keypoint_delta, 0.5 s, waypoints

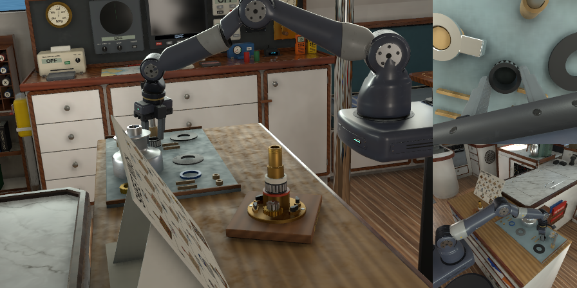R -221 472 1594, -11 98 13, 75 0 66, 45. Base. Camera 1368, -2 30 95, 100 6 0

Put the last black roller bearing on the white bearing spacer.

R523444459507499503497499495 B500500500
